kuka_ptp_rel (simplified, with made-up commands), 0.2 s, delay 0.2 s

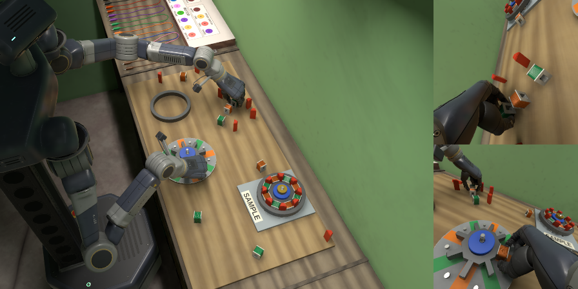R joints 85 33 -95 122 33 -72 35, 427 -162 841, 2 34 -94, 100 -3 1, 13, tips 13 27 125, 15 65 126, 6 45 62, -10 43 56, -22 42 51. L joints 21 68 -73 56 63 -51 -27, 681 93 832, 22 17 -96, -60 80 0, 14, tips 15 -26 124, 15 -67 126, 6 -43 74, -10 -40 66, -21 -39 59. Torso joints 523. Base. Camera 220 -947 2011, 22 58 -79, 94 -34 0

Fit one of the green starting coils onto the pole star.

R: PTP_REL {A1 -1.71, A2 1.42, A3 3.45, A4 0.89, A5 2.25, A6 -1.97, A7 0.26}
R: GRIP(18.2)
R: SET_middle({middle_x 0.0, middle_y -0.1, middle_z 1.0})
R: SET_ring({ring_x 0.1, ring_y -1.3, ring_z 1.2})
R: SET_little({little_x -0.4, little_y 0.0, little_z 1.0})
L: GRIP(0.0)
L: SET_thumb({thumb_x 0.9, thumb_y -5.2, thumb_z -2.1})
L: SET_index({index_x 0.9, index_y 3.4, index_z -1.6})
L: SET_ring({ring_x 0.0, ring_y 0.2, ring_z -1.0})
